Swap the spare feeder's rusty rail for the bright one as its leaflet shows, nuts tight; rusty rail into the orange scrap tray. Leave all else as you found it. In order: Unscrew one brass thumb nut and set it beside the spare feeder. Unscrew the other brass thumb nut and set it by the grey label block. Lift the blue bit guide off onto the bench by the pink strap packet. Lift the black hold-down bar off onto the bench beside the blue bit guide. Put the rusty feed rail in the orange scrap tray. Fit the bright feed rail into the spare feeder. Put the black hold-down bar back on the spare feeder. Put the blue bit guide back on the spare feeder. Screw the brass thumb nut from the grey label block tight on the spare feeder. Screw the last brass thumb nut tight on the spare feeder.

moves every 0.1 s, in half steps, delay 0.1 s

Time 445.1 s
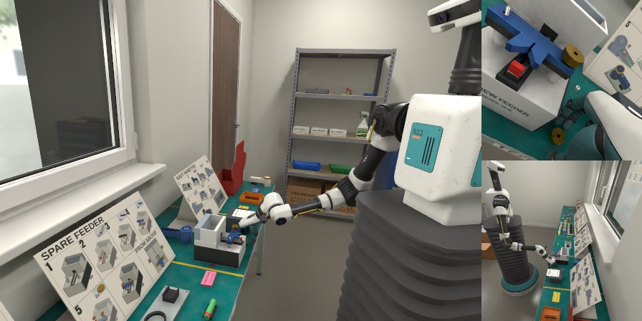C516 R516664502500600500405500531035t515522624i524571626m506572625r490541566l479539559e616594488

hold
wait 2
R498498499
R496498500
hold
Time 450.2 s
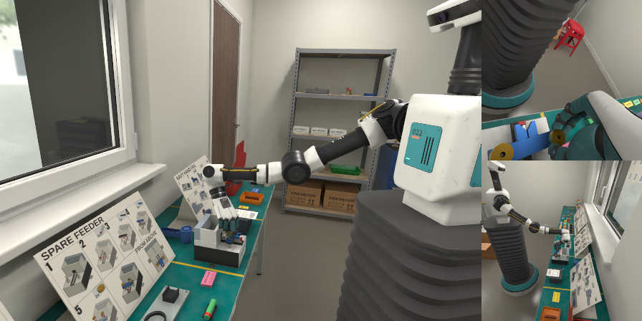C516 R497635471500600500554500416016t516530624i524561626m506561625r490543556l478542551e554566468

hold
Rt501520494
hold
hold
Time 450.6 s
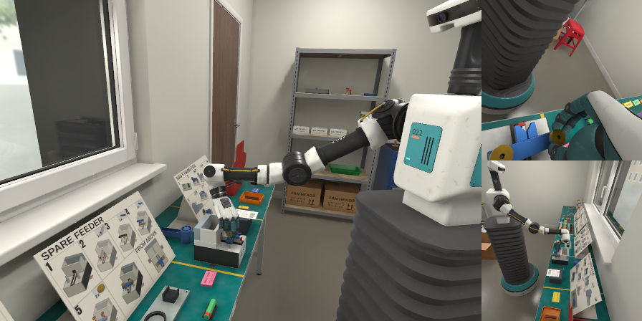C516 R498635471500600500554500416016t516530624i524561626m506561625r490543556l478542551e555567469

R507496497
R507498497
R507498497
R504496498500500500500
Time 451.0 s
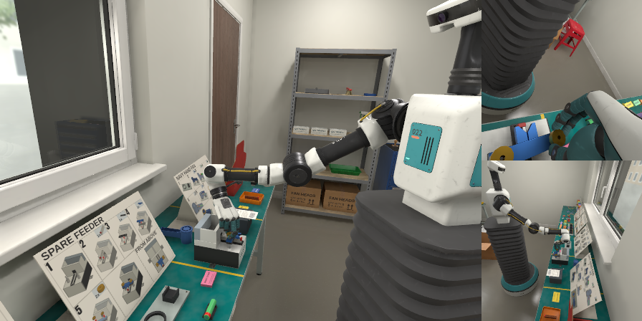C516 R498635471500600500554500416016t515530624i524561626m506561625r490543556l478542551e555568469

hold
hold
R502496497
hold
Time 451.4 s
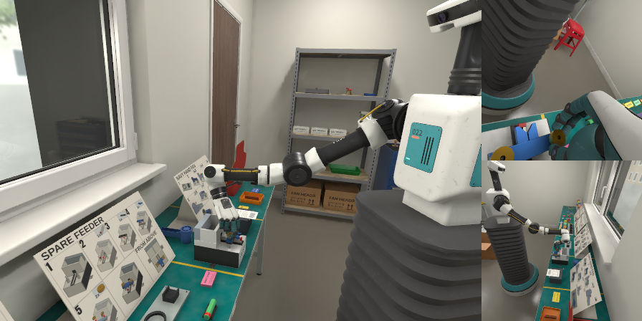C516 R498635471500600500554500416016t515530624i524561626m506561625r490543556l478542551e555568469

R505498496
hold
R504500498
hold
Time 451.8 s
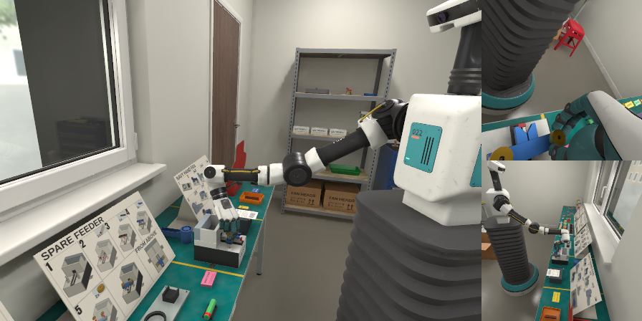C516 R498635471500600500554500416016t515530624i524561626m506561625r490543556l478542551e555568468

R504500498
hold
R504498498
R502498497
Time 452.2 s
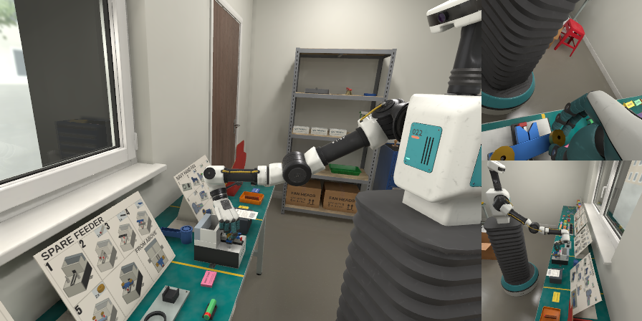C516 R498636471500600500554500416016t515530624i524561626m506561625r490543556l478542551e554567468

hold
hold
R503496499500512500500t502524492i497487496m499491496
R502496501500526500500t503526490i497486495m499490495
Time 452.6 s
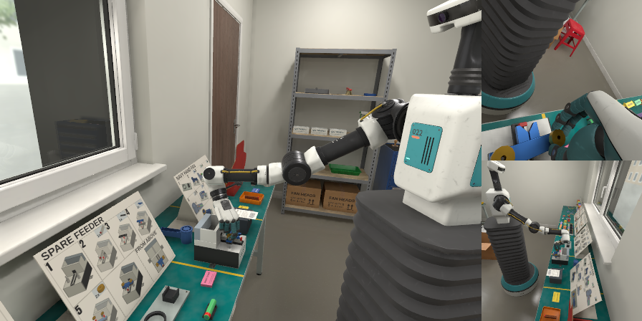C516 R498636471500600500554500416016t515530625i524561626m506561625r490543556l478542551e554566468

R501498503500546500500m500489495
R502498501501564503500
R502498501501582503500
R503498499499594502500t502524491
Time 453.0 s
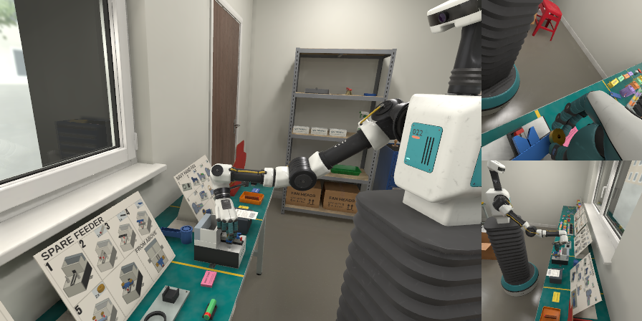C516 R498636471500600501525500403016t515531624i524562626m506562625r490543556l478542551e564575475

R503498499500602500500
R503498499500602500500
R503498499499600502500
R503498499501600503500
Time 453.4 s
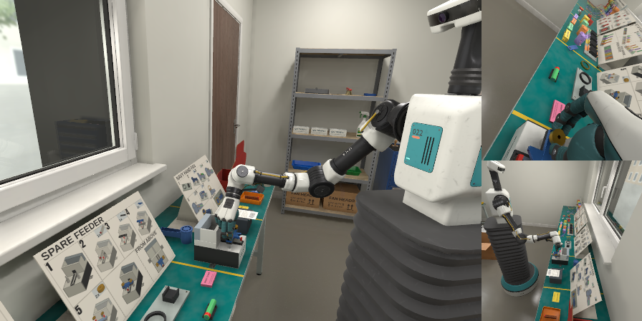C516 R498636471501600501465501406016t514531624i524561626m507562625r490543556l478542551e584586487

R504498498501600503500
R504498498502600501500
R502498497500600500500
R501498498502602501500
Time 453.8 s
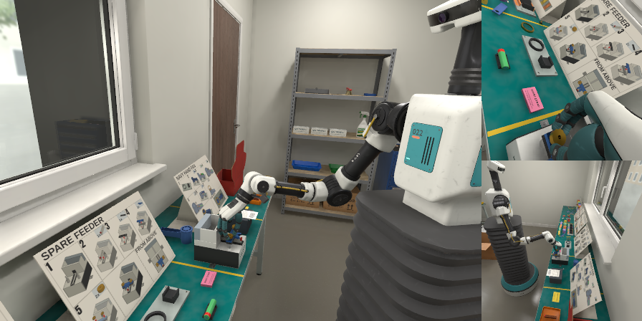C516 R498636471500600500408500462016t513531624i524561626m507562625r490543556l478542551e599593483

R503498499502602501500t505525491m499487494
R501498498503606499500
R501498498501608498500
R502498497501608498500
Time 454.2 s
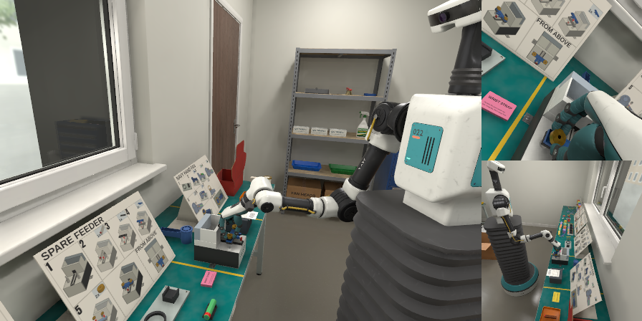C516 R498636471500600499406500535016t513531624i524561626m507562625r490543556l478542551e601599464

R502498497503608499500
R502498497503608499500
R502498497501606498500t506525491
R501498498501606498500
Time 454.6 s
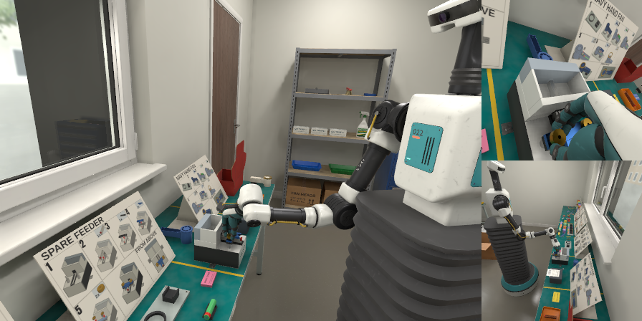C516 R498637471499600499458500591016t513531624i524561626m507562625r490543556l478542551e589596449

R502498497501608498500
R500498496501608498500
R499498497499602497500
R501496498498592499500
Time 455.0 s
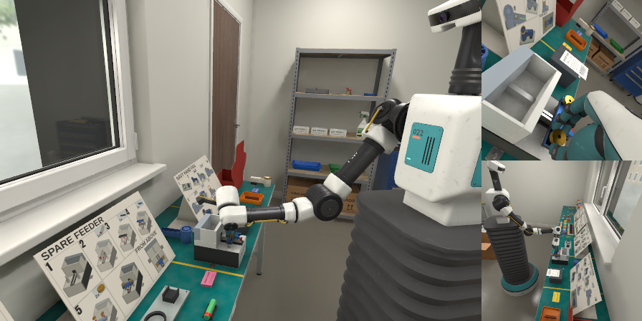C516 R498637471499600500534500594016t515531624i524561626m506562625r490543556l478542551e570585444

R501496498500584500500
R501496498500560500500
R502496497498528499500
hold
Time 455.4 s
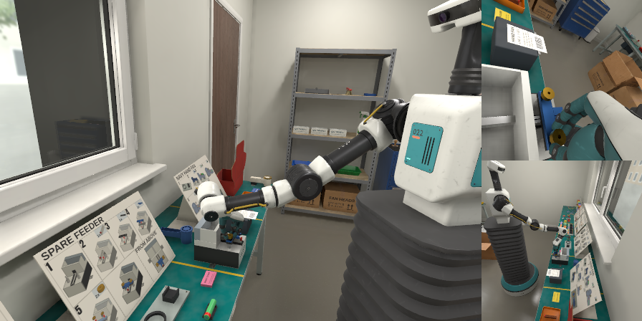C516 R498637471500600501578500562016t515531624i524561626m506562625r490543556l478542551e555570446

hold
R501496498500498500500t503518494i498489496m499491496
R501498498500494500500t501505499i499497499m500497499
R502498497500478500500t500499500i500501500m500501500
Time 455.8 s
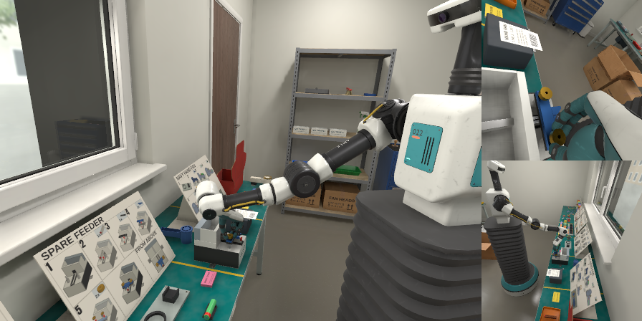C516 R498637471500600500582500557016t515531624i524561626m506562625r490543556l478542551e554569446

R502496497500458500500t500497500i500503500m501503500
R501498498500430500500t500495500i500505500m500505500
R501498498502406501500t499491500i499510499m500509500r500499502l500499501
R504498498502394501500t500494500i499508499m500509499r500498506l501498505
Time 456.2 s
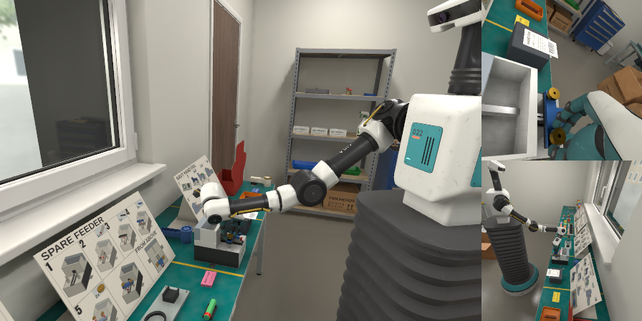C516 R498637471500600499561500579024t515528624i525566626m506566625r490543556l478542551e561577445

R507496500500390500500t500497500i499503499m500504500r500499505l501498504
R507492500500388500500m500499500r501498504l501499506
R504488500502388501500r501498504
R502486501502390501500i500499500l500499504
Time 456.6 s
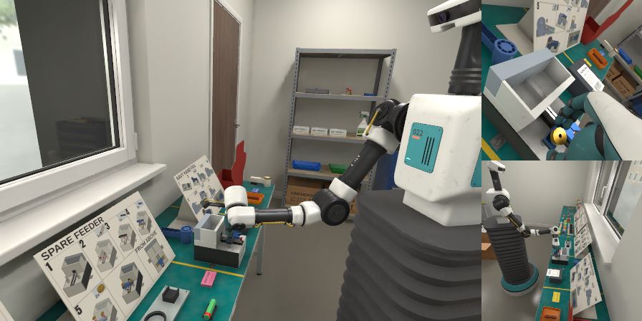C516 R498637471501600499497501600037t515522624i524573625m506574625r490541561l478540555e582593446

R503488499502390501500r500500502l500500502
R503490499501388503500r499501501l500500501
R503494499499390502500r499501501
R502496501500392500500r500501501
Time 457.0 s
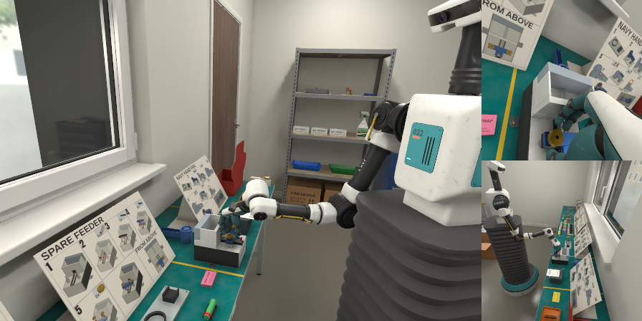C516 R498635471500600500418500558035t515522624i524571625m506571625r490540565l479539560e598599458

R502496501500394500500
R498496499497396501500
R498498499498396499500m500503501
R498498499498400499500
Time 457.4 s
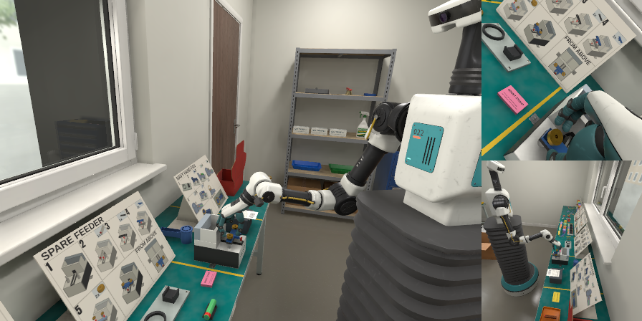C516 R499634471500600501401500484034t515522624i524571625m506570625r490540566l478539560e601596478

R500500500498402499500
R500502500498404499500
R500502500497402498500
R500504500498402499500m500499500
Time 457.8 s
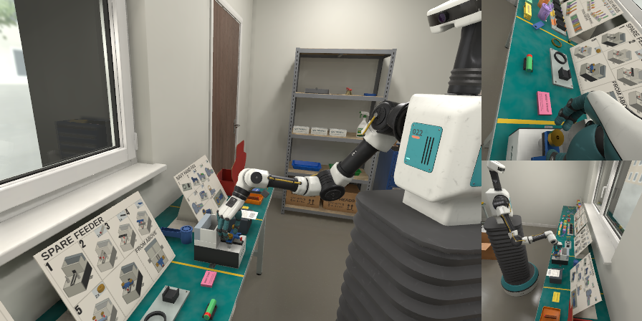C516 R498635471500600502431501428035t515522624i524571625m506572626r490540566l478539560e591588488

R500502500498400499500
R501500498499404497500
R499496497499416497500
R502494497501432498500
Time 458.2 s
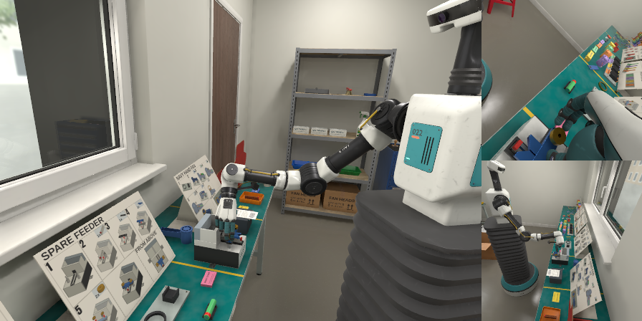C516 R498637472499600500496500400035t515522624i524571625m506571626r490540566l478539560e571580480

R504494498501442498500
R505494499501446498500
R505494496501464498500
R505494496
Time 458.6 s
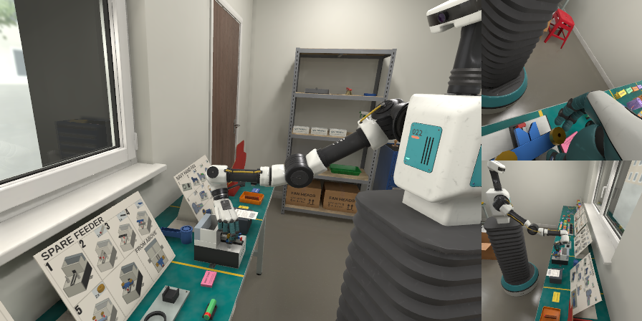C516 R498637471499600500544500410035t515522624i524571625m506571626r490540566l478539560e556568470

hold
R504494500500500500500
hold
R504496498
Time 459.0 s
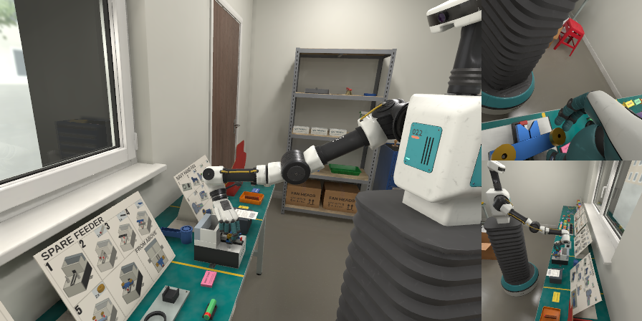C516 R498637471500600500554500416035t515522624i524571625m506571626r490540566l478539560e553565468

hold
hold
Rt500509500i500491500m500490500
Rt500512500i500489500m500487500
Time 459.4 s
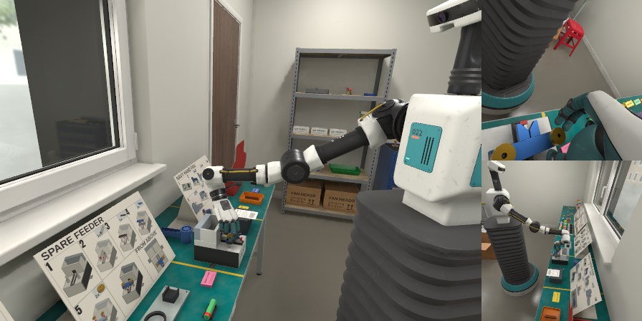C516 R498637471500600500554500416035t515522624i524571625m506571626r490540566l478539560e553565468

Rt500511500i500489500m500494499
Rt500501500i500501500m500499499
Rt501507497i499496498m500494497l500500499
Rt502516494i498491497m500489496r500500497l500500497
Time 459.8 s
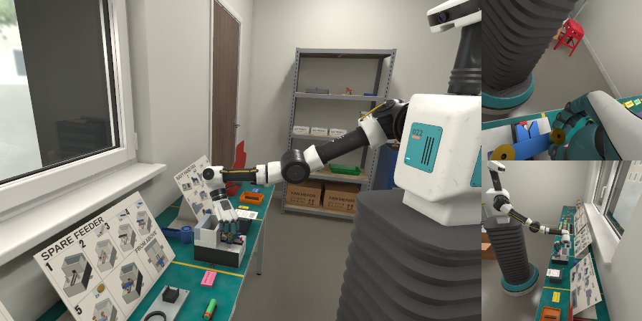C516 R498637471500600500554500416019t515530625i524564626m506563626r490540566l478539560e553565468

Rt503524490i498486495m499486494l501500497
Ri498487496r500500497
R504494500502508501500t502523492r500500497l501501498
R504494500502530501500l501501498
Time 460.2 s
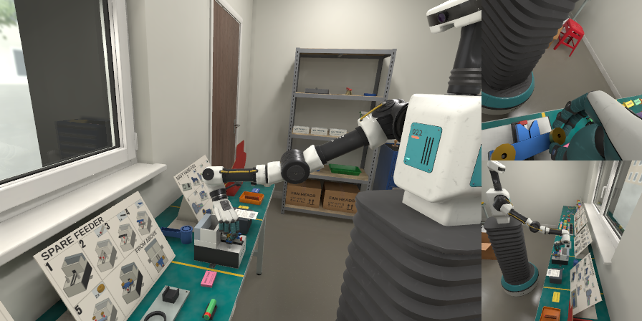C516 R498637471500600500554500416016t515531623i524563625m506561625r490540563l479539557e553565468

R504494500500548500500r500500497l500500498
R504496500500566500500r500500497l500500498
R504496500500580500500
R505494499499590502500r499501498l500501498
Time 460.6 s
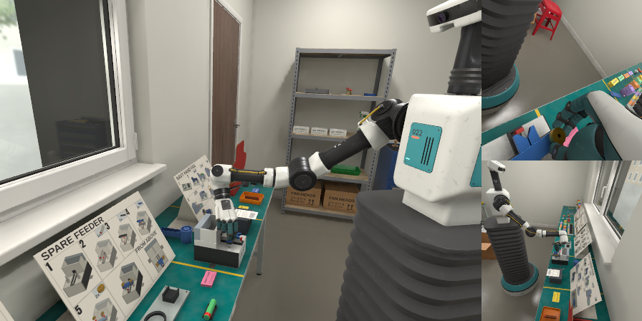C516 R498637471500600500531500405016t514532624i524563625m505561625r491540560l479540554e564575475

R505494499499598502500
R504494498499602502500
R505496496499602502500t504522492r500501499l500501499
R505496496499602502500
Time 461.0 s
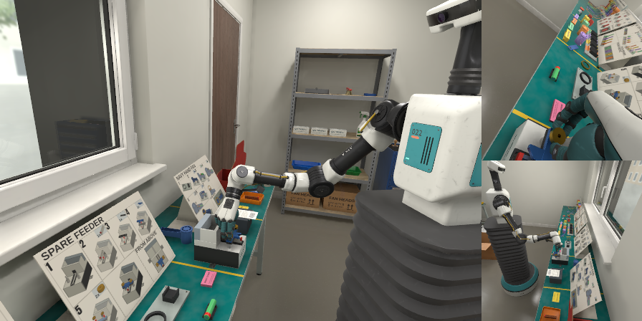C516 R498637472500600501457501410016t514532624i524563625m505561625r490541557l479541552e585586487

R503494495499602502500
R503494495499600502500r500501499
R503494495500602500500
R501494494502604501500
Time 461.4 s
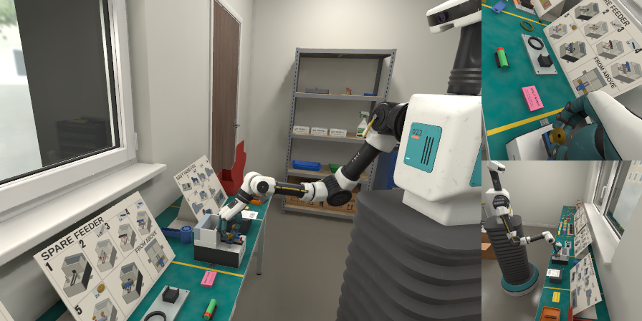C516 R498637472500600500407500463016t514532624i524563625m505561625r490542556l478542551e600593483

R500496496502606501500
R500496496500608500500i497486495
R499496495500610500500
R499496495501610498500
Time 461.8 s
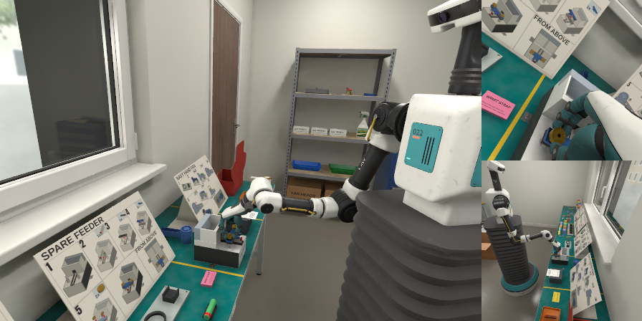C516 R499637471500600499404500528016t514532624i524564625m505561625r490542556l478542551e601599464

R499494495501610498500
R498494496503612499500
R498494496503610499500
R498494496502612501500
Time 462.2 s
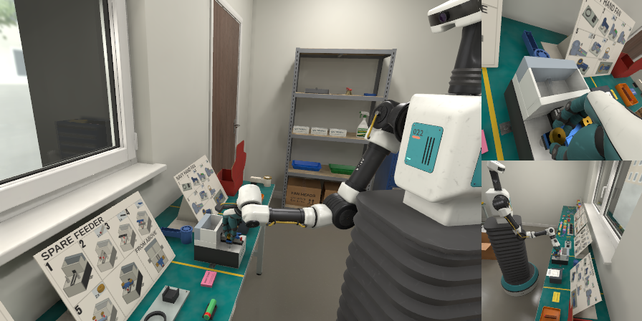C516 R499637471500600499463501593016t515531624i524563625m505561625r490542556l478542551e588596449

R498494496500610500500m501489495
R498494499500610500500
R498494499501600498500
R498494499501590498500
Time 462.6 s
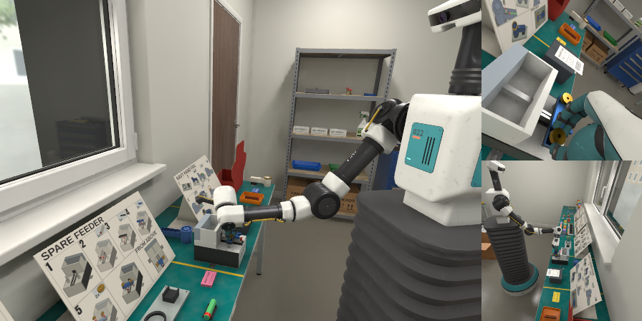C516 R498637471499600500542501591016t514531624i524563625m506562625r490542556l478542551e568584445

R498494499500576500500
R500494500500546500500
hold
hold
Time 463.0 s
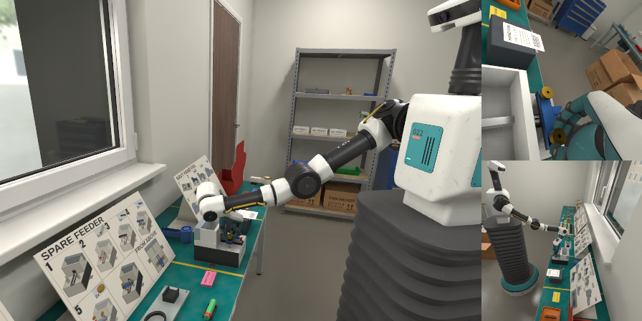C516 R498637471500600501581499558016t514531624i523563625m507562625r490542556l478542551e554568445

R501494498t505522492i498488496m499488495
Rt502511497i499494498m500494498
R501494498499494502500t499500500i500501500m500501500
R501494498499478502500t499498500i500502500m500502500
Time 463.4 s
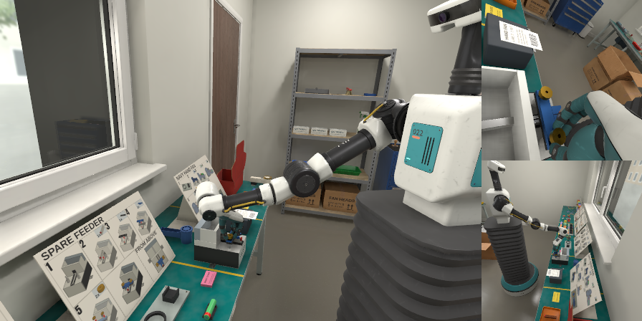C516 R498637471500600500582499557017t515531624i524563625m506562625r490542556l478542551e553568446

R500494500500458500500t499496500i500504500m500504500
R501496498500430500500t500492500i500507500m500508500r500499502l500499502
R502498497500408500500i500505500m500508499r500499504l500498503
R507498497502396501500t501496500r500497505l501498506
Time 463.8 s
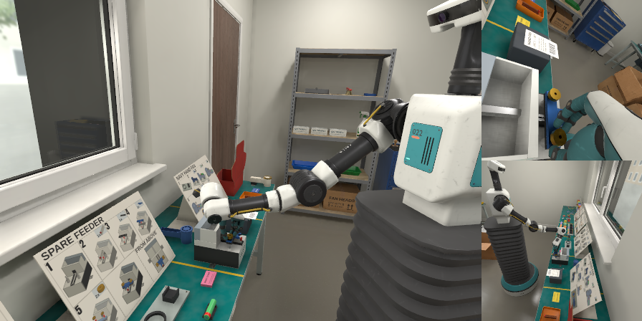C516 R497637471500600499561500579027t514526624i524569625m507568626r490542557l478542552e562578445

R505496499502390501500m500501500r500499506l500500504
R505494499500390500500m500499500l500500503
R504490498500390500500r500501503l500500502
R503488499502390501500m500499500r500500502
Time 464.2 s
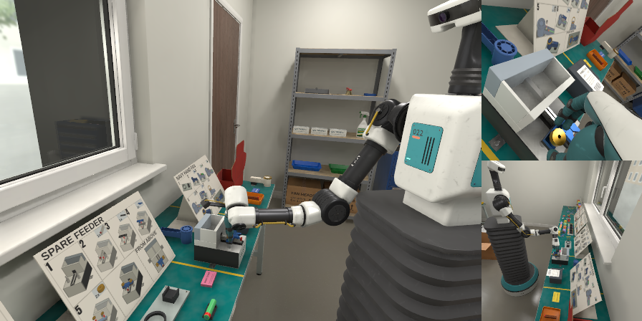C516 R498637471500600499496501600035t515522624i524571625m506573625r490540563l478540557e582593446

R503488499501390503500r500500502
R503490499499390502500l501499501
R501494498500390500500
R501496498500392500500
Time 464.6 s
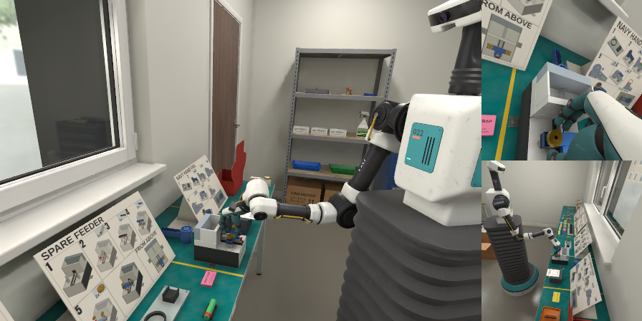C516 R499634471500600500419500558034t515522624i524571625m506572625r490540566l479539559e598599458

R501498498497392501500
R499498497497394501500
R498498499498398499500
R498500499497402498500
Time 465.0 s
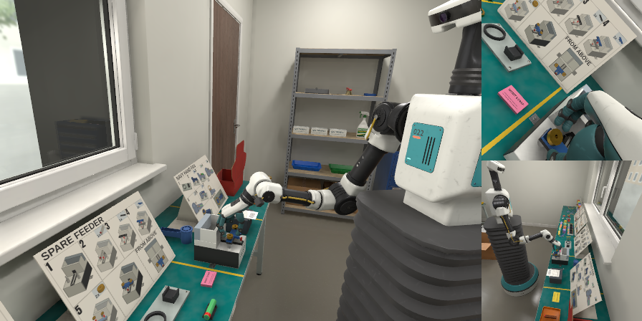C516 R499634471500600501401500483034t515522624i524571625m506570625r490540566l479539559e602596478

R498500499497404498500
R498502499497404498500
R498502499498402499500
R500504500498400499500
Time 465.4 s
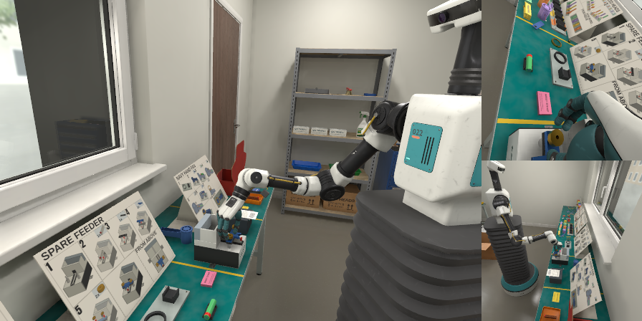C516 R498635471500600501437501422034t515522624i524571625m506571625r490540566l479539559e591588488

R499502497497402498500
R499500497499406497500
R500496496499418497500
R503494495499434497500
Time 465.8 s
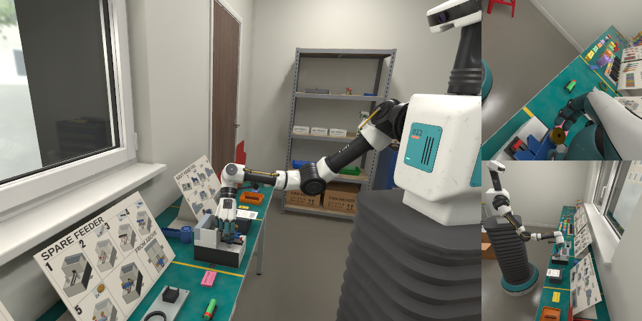C516 R498637472499600501504501400034t515522624i524571625m506571625r490540566l479539559e571580480

R504494498499444497500
R504494498501446498500
R505494496500460500500
hold
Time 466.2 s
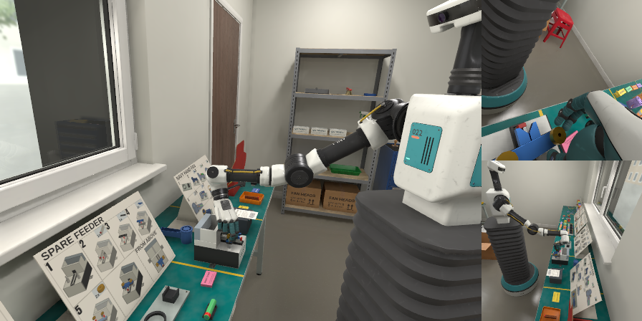C516 R498637472500600500547500412034t515522624i524571625m506571625r490540566l479539559e555568470

R505494499
hold
Rt500502500i500498500m500498500
Rt500511500i500488500m500488500
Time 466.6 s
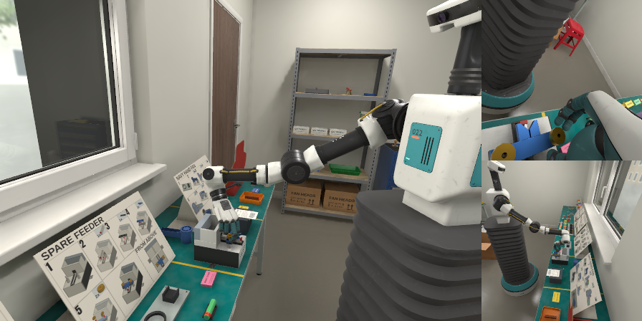C516 R498637471500600500554500416034t515522624i524571625m506571625r490540566l479539559e553565468

Rt500511500
Rt500505500i500498500m500499500
Rt501504498i499499498m500500498r500500499l500500499
Rt502513495i498494497m499495496r500500497l500500498
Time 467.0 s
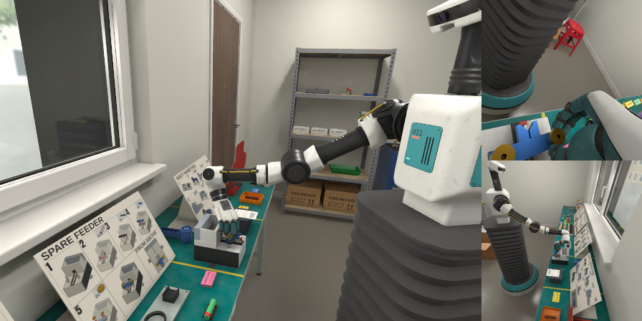C516 R498637471500600500554500416020t515529625i524564626m507564626r490540566l479539559e553565468

Rt503521492i498488496m499490495l501500497
R504494498500516500500r500500497
R504494498500536500500t502520493i498487496m500490497r500500497l501500497
R504494500502554501500t502521493i498487496r500500497
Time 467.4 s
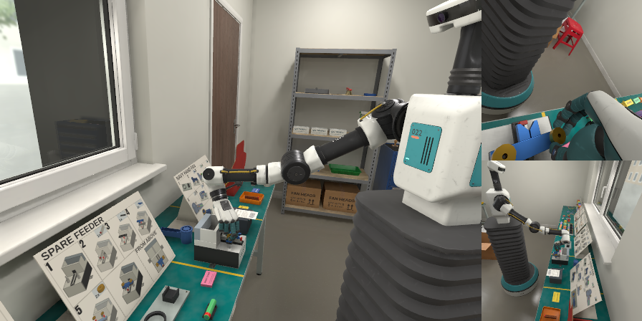C516 R498637471500600500553500415017t515532623i524564625m506563624r490540563l479539557e555567469

R503496499502570501500r500500497l500500498
R503496499500582500500r500500497l500500498
R504496498499592502500
R504496498499600502500
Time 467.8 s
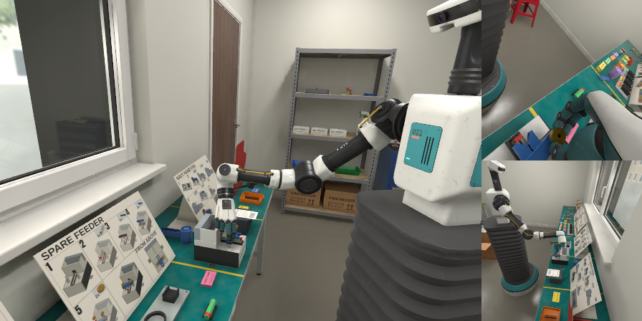C516 R498637471500600501504501400017t515532624i524563625m506563624r491540559l479539554e570579479

R504496498499602502500r499501498l500501499
R504496498499600502500
R502496497499600502500
R502496497501600503500m500490496r500501499l500501499
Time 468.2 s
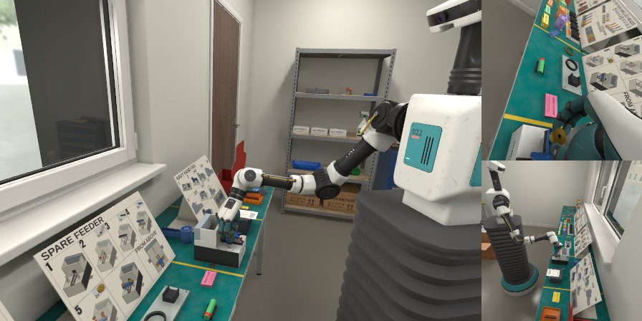C516 R498637471501600500436501423017t514531624i524563625m506563625r490541557l479540552e591588488

R502496497501602503500
R502496497502602501500
R500496496502604501500r500502499l500501499
R499498497503608499500
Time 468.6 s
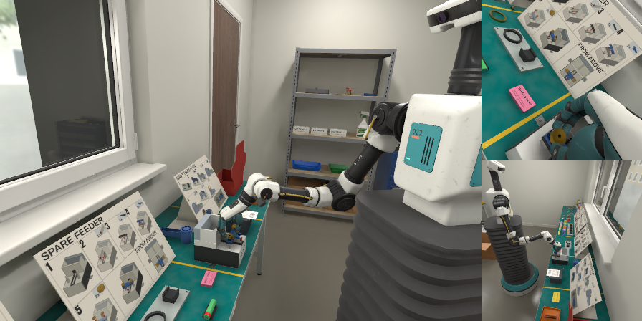C516 R499637471500600499401500486017t513532623i524563625m507563625r490541557l478541551e602596477

R499498497501610498500
R499498497501610498500t505521492m499488494
R499496497501610498500
R499496497502610497500
